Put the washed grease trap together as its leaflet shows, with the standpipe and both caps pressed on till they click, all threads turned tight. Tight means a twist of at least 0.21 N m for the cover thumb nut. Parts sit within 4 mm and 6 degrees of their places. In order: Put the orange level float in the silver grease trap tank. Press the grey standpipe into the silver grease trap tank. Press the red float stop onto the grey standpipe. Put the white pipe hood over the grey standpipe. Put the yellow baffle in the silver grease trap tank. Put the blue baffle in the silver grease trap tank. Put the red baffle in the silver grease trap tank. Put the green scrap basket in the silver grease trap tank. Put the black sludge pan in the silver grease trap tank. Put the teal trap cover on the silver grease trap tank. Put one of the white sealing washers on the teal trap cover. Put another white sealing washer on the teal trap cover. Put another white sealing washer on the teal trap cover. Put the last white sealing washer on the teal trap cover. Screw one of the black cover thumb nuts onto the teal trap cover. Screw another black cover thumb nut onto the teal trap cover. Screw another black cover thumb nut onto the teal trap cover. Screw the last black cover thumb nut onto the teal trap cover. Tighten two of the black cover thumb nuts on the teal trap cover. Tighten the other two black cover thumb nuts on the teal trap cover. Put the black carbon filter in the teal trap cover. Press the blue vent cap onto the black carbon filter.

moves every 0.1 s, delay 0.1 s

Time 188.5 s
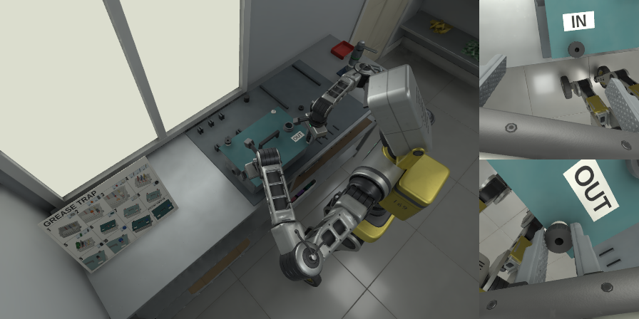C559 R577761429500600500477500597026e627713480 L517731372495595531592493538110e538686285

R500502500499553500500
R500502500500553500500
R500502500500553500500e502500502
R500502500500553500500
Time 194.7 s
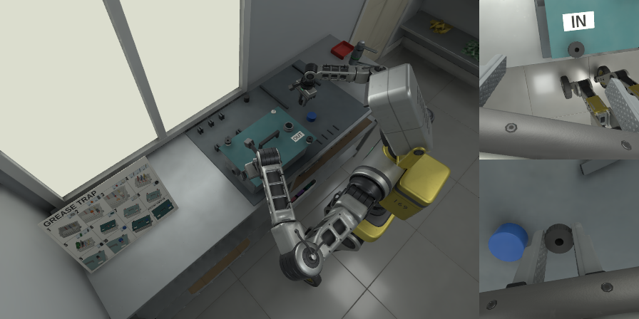C559 R581786507500600501445499583028e650722488 L517731372495595531592493538110e538686285

R468463472500463500500
R466467471500460500500
R465468470500458500500
R465469469500458500500e467482487 Le500500499
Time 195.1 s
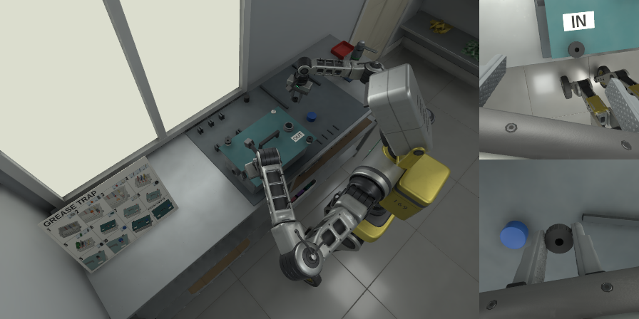C559 R567770495500600500409500543028e639716486 L517731372495595531592493538110e538686285

R465469470500458500500
R465469470500458500500
R465470470500458501500
R466475470500459501500
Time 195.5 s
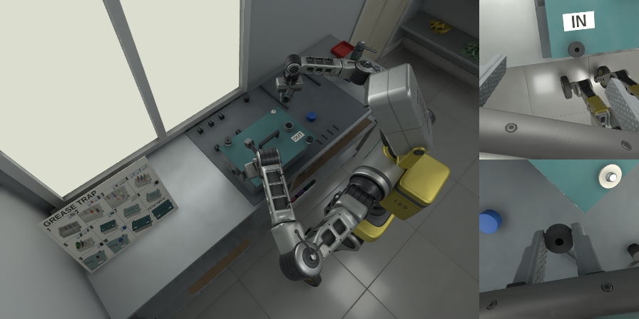C559 R552756482501600500402501481028e624708478 L517731372495595531592493538110e538685285

R469482473500462500500
R481491483500476500500
R493497494500491501500
hold
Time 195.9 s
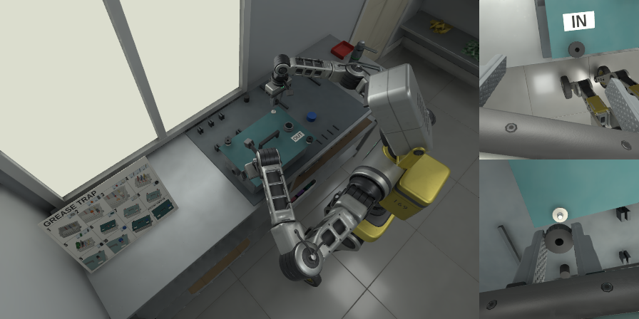C559 R540748471501600500424500435028e611704468 L517731372495595531592493538110e538685285

R500501501500500500500
R500500500
hold
R501502500
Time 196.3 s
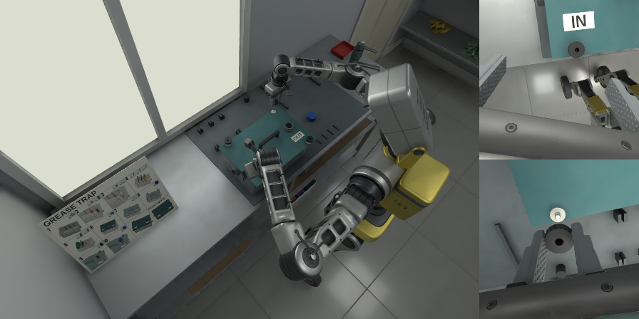C559 R540748471500600500425500434028e611704468 L517731372495595531592493538110e538685285

R501513501
R501524501
R500524501e501509502
R500519500
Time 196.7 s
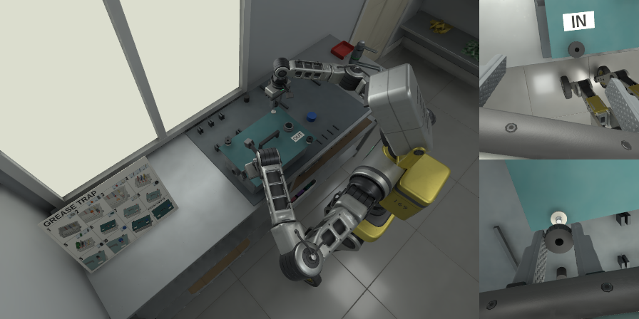C559 R540753471500600500425500434028e612707469 L517731372495595531592493538110e538686285

R500514500
R500512500
R500507500
hold
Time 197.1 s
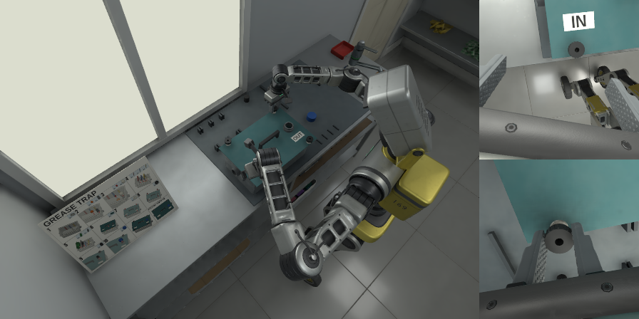C559 R540760471500600500425500434028e612710469 L517731372495595531592493538110e538686285

hold
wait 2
R499501500
hold
hold
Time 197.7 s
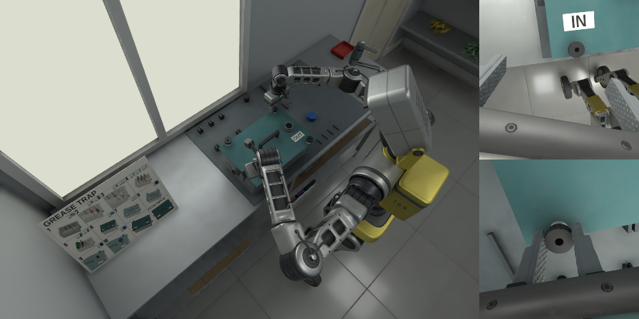C559 R540761471500600500425500434028e612710469 L517731372495595531592493538110e538686285

hold
R499501500500522500500
R499501500500544500500
R499501500500552500500
R499501500500553500500e500498500
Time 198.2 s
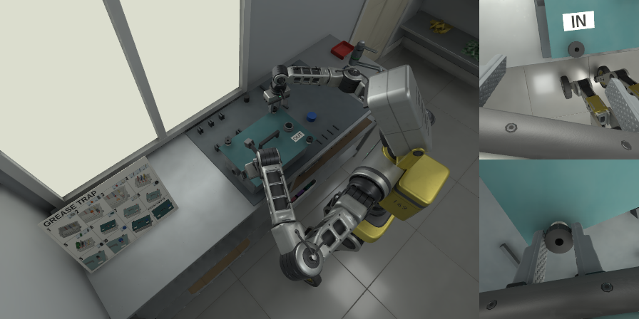C559 R540761471500600500408500460028e612710469 L517731372495595531592493538110e538686285

R499501500500553500500
R499501500500553500500
R499501500500553500500
R500501500500553500500
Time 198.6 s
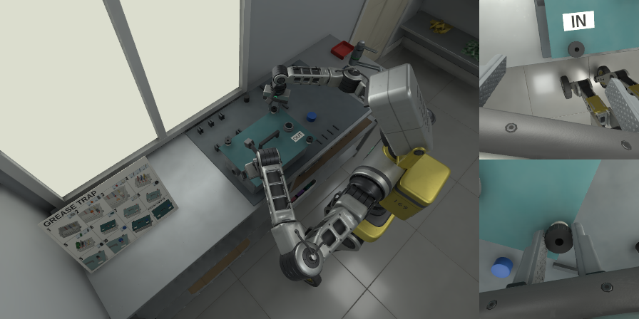C559 R540761471500600500407500537028e612710469 L517731372495595531592493538110e538686285

R500501500500553500500e500498501
R500501500500553500500
R500501500500553500500
R500501499500553500500
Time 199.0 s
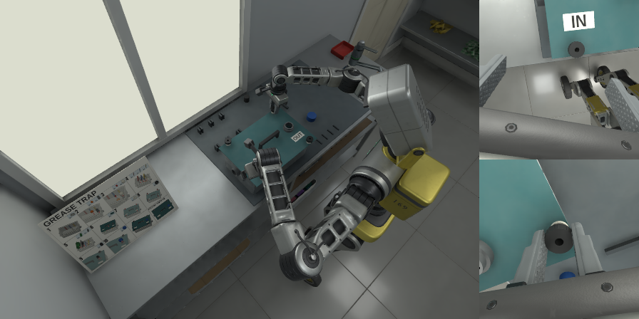C559 R540761471500600500461500592028e612710469 L517731372495595531592493538110e538686285

R500501499500553500500
R500501499500553500500
R500501499500553500500e500499500
R500501499500553500500
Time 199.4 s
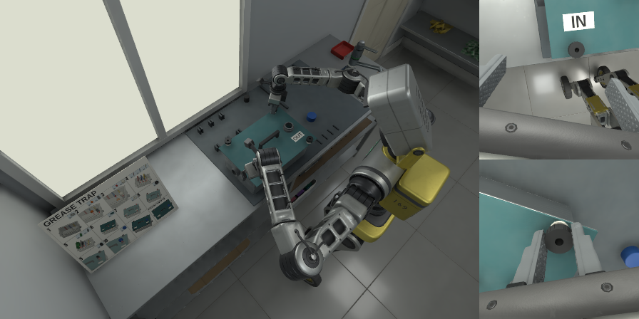C559 R540761471500600500538500593028e612711469 L517731372495595531592493538110e538686285

R500501499500553500500
R500501499500553500500
R500501499500553500500
R500501499500553500500e499500500
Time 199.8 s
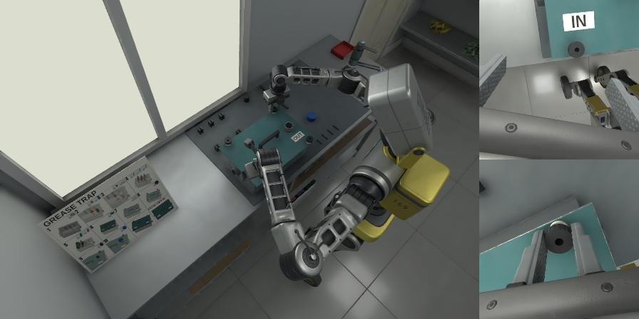C559 R540761471500600500592500538028e612712469 L517731372495595531592493538110e538686285

R499501499500553500500
R499501499500553500500
R499501499500553500500
R499501499500553500500e501500500
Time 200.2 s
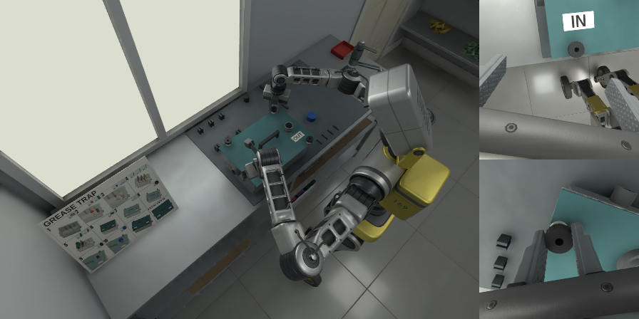C559 R540761471500600500592500461028e611712468 L517731372495595531592493538110e538686285

R499501499500553500500
R499501499500549500500
R499501499500531500500
hold
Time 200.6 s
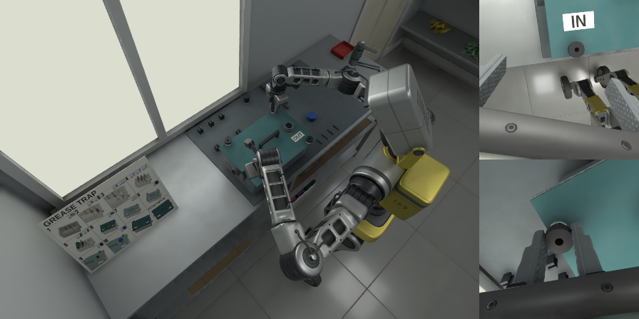C559 R540761471500600500539500408028e612713469 L517731372495595531592493538110e538686285

R499500499500502500500
hold
hold
R499501499500499500514
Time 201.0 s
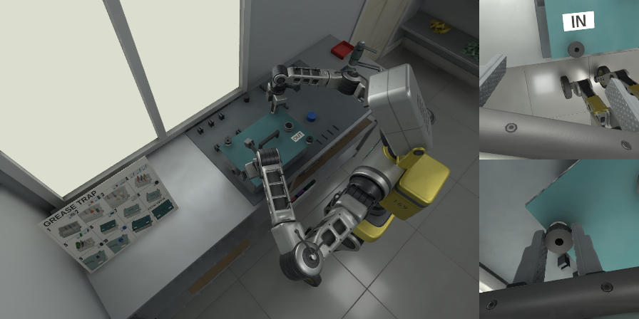C559 R540761471500600500529500404028e612713469 L517731372495595531592493538110e538686285

hold
hold
hold
hold
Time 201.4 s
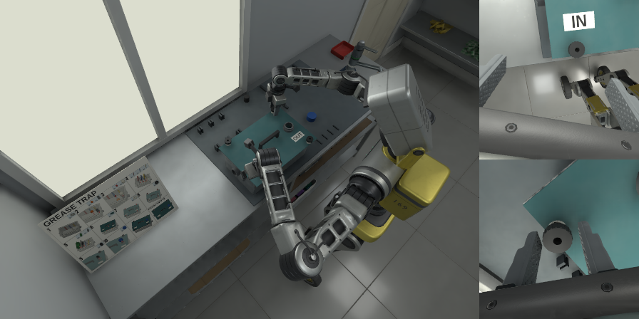C559 R540762471500600500530500405042e611713468 L517731372495595531592493538110e538686285

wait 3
L499500499
L499500497500499500500
L498500495501498500500e502504496
L497500493501497500500e504504494
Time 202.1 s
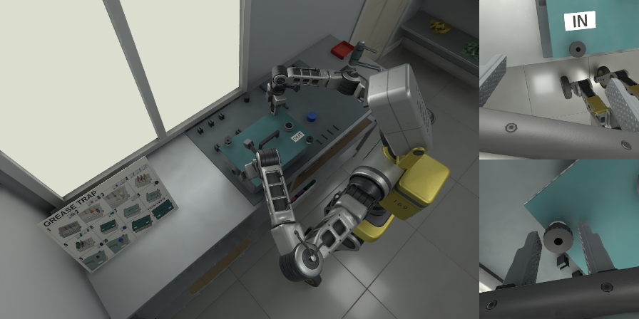C559 R540761471500600500530500405042e611713468 L517731371495595531592493538110e538686285

R500500500 L496499492501497499500e503506495
L496500492501497499500e503508494
L496500491501496499500e503511493
L497501491501496499500e502514493
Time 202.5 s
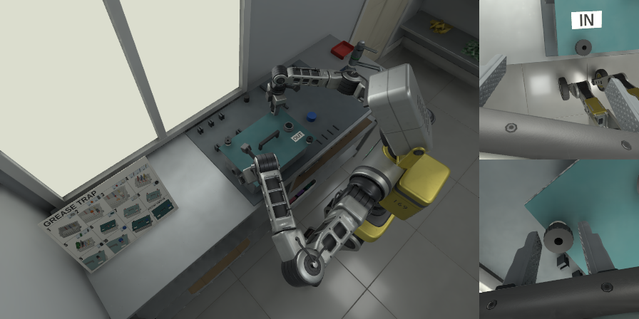C559 R540761471500600500530500405042e611713468 L515731368494594532590491543110e539689282

L498502492501497499500e501515494
L498502493501498499500e501515494
L499502495502498498500e500516496
L500503497502498498500e499517497
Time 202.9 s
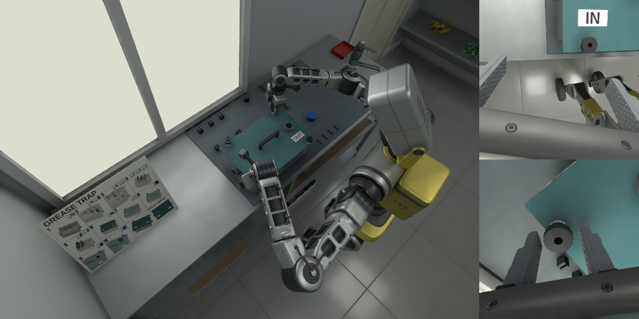C559 R540761471500600500530500405042e611713468 L514731364494594534588488546110e540696279

L500503499e496518500
L501503501500500499500e493518503
L502503503500501499500e492516504
L502502504500502499500e493514506
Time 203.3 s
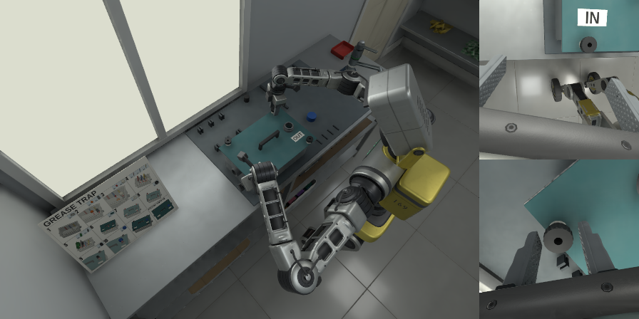C559 R540761471500600500530500405042e611713468 L514732364496593535587486547110e538703279

L503501506500502499500e492512507
L503500507500503500500e491511509
L503499508499503501500
L503499508498503502500
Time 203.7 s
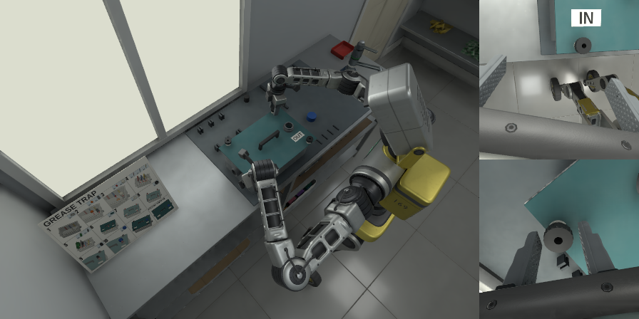C559 R540761471500600500530500405042e611713468 L515733367498593536589485544110e535709283

L502498507498503502500
L502498506498503502500
L502498506498503502500e494493505
Re500501501 L502498506498502502500e501474496
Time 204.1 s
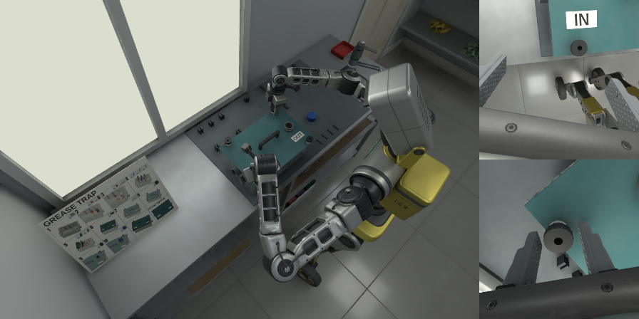C559 R540761471500600500530500405042e611713468 L516732370497594533591489540110e529716290

L501496504499501502500e501479497
Re500499501 L501497503499502501500e499491501
hold
L500499501
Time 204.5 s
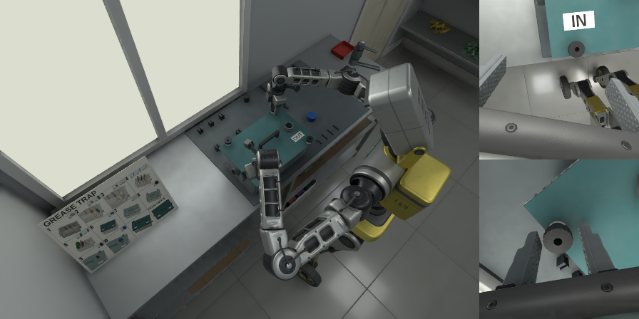C559 R540762471500600500530500405042e611713468 L517731372495595531592492538110e529709290

L501499501500500501500
L500500500
hold
hold
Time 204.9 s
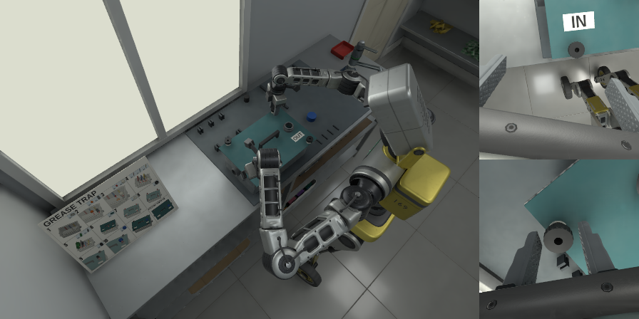C559 R540761471500600500530500405042e611713468 L517731372495595531592493538110e528709290

R505482499500486500500 L506494513499490499500
R511466498500471500500 L512490526498479499460
R516470499500461501500 L515497535497472499460
R518484497500455500500 L515507538496467498460
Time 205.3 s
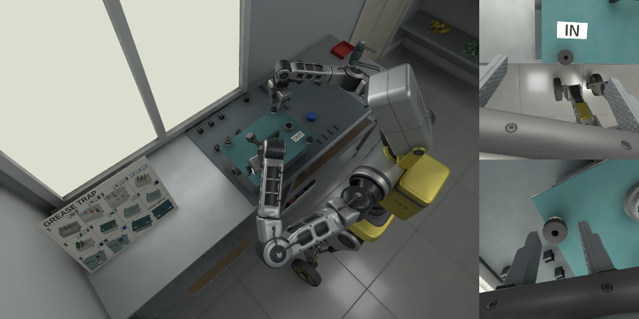C559 R543752470500600500555500417042e613709470 L520728379490596527583493555092e524710298

R518491496500452499500 L513512540496463497465
R517494496500451499500 L509513541497460497500
R516496495500452500500e515494511 L505514540497457496500e495467546
R516498494499452500500e515494510 L500515538498456496500e500457537
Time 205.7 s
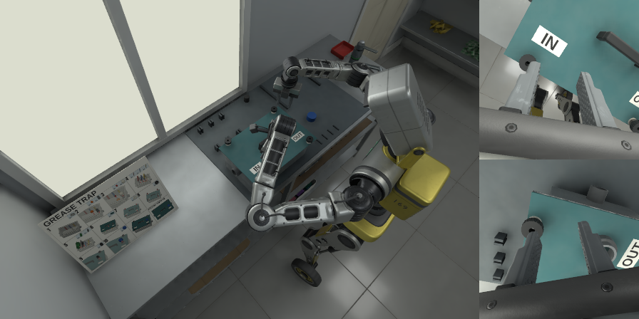C559 R550749469500600500596500474042e620709476 L525734396483598513541495591041e515711324

R516498494500451500500 L492514535499452495500e502473538
R514499494500451500500 L488515533500453494500e502495538
R513500494500452499500 L481515530500455494500e503502534
R514500492500452499500 L475515526501455495500
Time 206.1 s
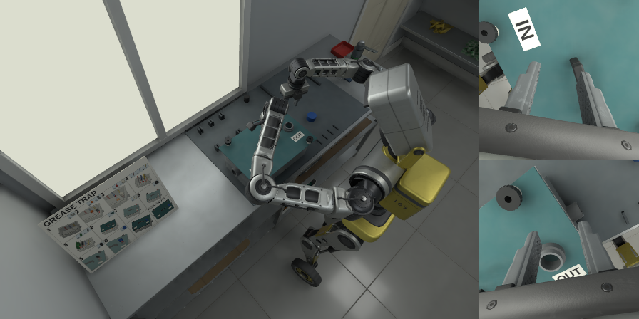C559 R557748466500600500590500544042e626707480 L522740411486599499474497597041e516700340

R514500492500451500500 L469514523503455495500
R513500492500451500500 L463515520504455495500
R512501491500451499500 L456515517504456496500
R511501491500452499500e506500503 L451515514504457497500
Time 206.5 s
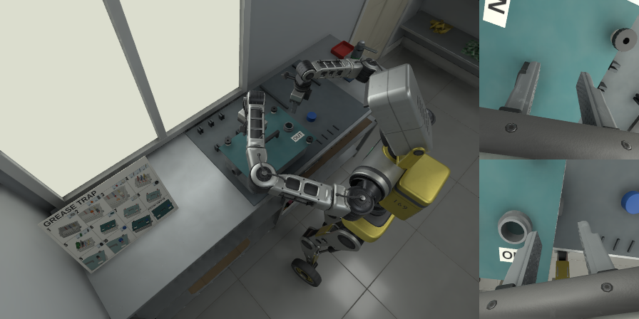C559 R563748463500600500537500593042e630708482 L508746421495600495420499560041e517703352

R510500490500452500500e507497503 L450513510505461498500
R510500490500451500500 L455511506505467498500
R510500490500451499500 L471507503503480499500
R509499489500452500500 L488502501
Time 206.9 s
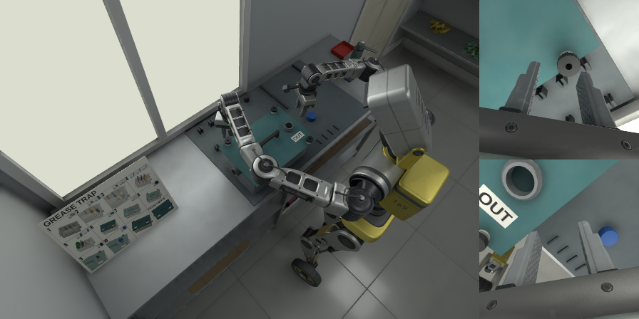C559 R567748458500600500466500594042e633708483 L488751425500600499401500511041e520705360

R509500488500452500500e504500502
R508500487500451500500e504490502 L499500499501500500500e499498498
R507501487500451500500e503490501
R507501487500452499500e500499500
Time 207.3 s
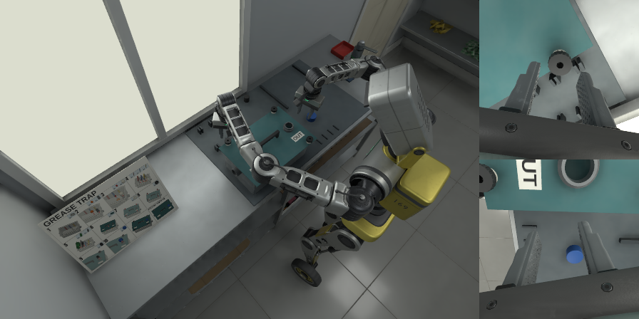C559 R571748453499600500412499548042e635707484 L487752425500600500400500508041e520705362

R507500487500452499500e500500500
R506500486500451500500
R505500486500451500500
R505500485500451500500
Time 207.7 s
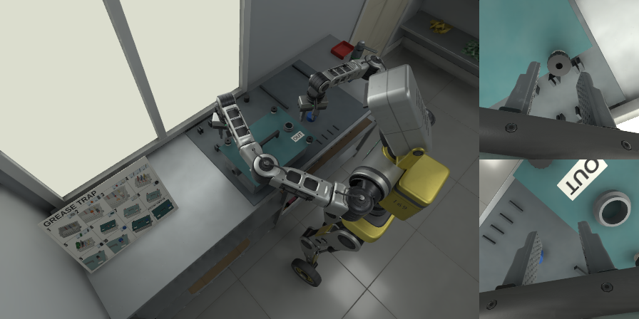C559 R574748447500600500403500477042e635707484 L487751425500600500400500508041e520705361

R504500484500451500500
R503500484500452500500
R503500483500452500500e492500496
R503500483500451500500e493492496
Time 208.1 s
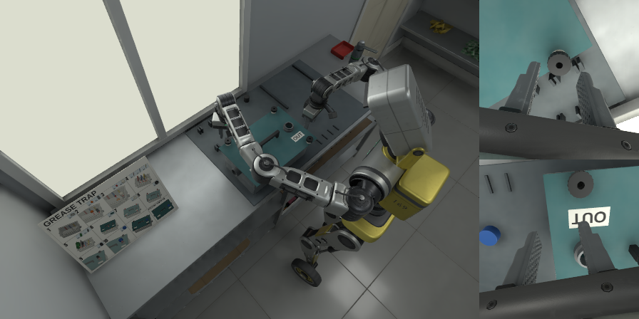C559 R575748440500600500442500418042e632708483 L487751425500600500400500508041e520705361

R502501483500451500500e495487497
R502503482500452500500
R501506482499452500500
R500509483499456500500
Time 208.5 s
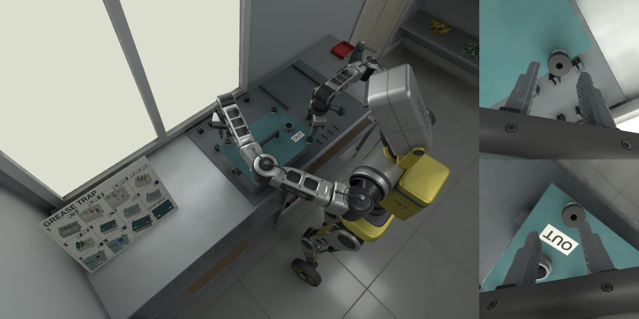C559 R576749433500600500511500401042e629705481 L487751425500600500400500508041e520705361

R500507489500472500500
hold
hold
R500500501500500500500
